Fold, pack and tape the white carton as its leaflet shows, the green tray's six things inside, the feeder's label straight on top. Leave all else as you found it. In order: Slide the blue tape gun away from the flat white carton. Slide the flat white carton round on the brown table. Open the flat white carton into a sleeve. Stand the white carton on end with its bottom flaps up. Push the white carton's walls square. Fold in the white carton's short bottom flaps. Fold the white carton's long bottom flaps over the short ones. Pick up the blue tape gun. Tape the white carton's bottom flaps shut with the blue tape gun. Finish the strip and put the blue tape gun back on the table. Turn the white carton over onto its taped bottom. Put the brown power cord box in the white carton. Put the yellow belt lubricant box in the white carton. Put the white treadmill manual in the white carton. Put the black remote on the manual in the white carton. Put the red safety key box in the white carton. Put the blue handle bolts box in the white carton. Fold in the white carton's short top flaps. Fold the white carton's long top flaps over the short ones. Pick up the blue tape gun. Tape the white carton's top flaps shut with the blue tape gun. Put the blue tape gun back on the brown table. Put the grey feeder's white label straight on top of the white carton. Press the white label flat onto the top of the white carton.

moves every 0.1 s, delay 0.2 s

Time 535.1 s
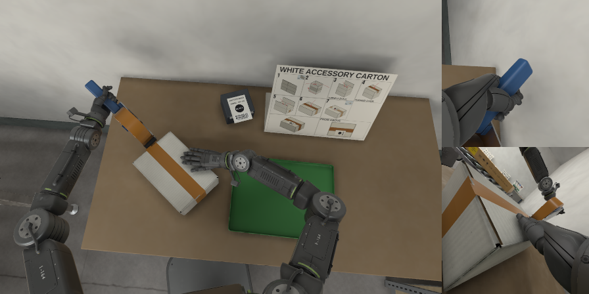C571 R482750318466594511407465512025t547587563i522621581m504629585r485621582l467604570e574695268 L406702374562481576550435442000t529443583i518460597m504476569r493478570l483472572e385679255

hold
hold
hold
Rm500488511 L506499497498500498500e499484505
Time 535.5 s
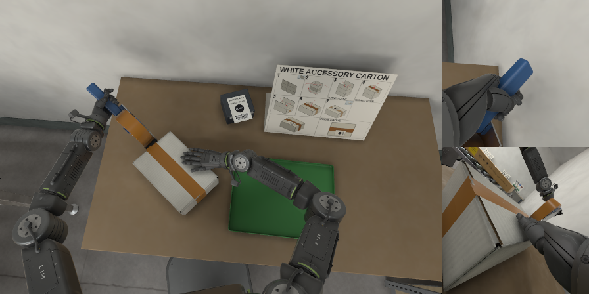C571 R482750318466594511407465512025t547587563i522620581m504629585r485621582l467604570e574695268 L406704374562481576549434443000t529444583i518461597m504476569r492478570l483471572e385679255

L506499495e497476506
L504499495497499498500
Ri500491509 Lt500479471
hold
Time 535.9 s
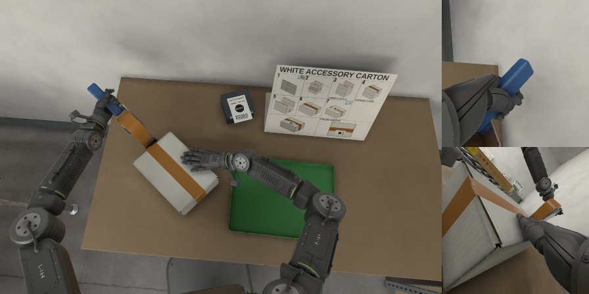C571 R482750318466594511407465512025t547587563i522620581m504629586r485621582l467604570e574695268 L407704373563480575549434442000t529444584i518461597m504476569r492478570l482471572e384676255

hold
Lm500499494
hold
hold
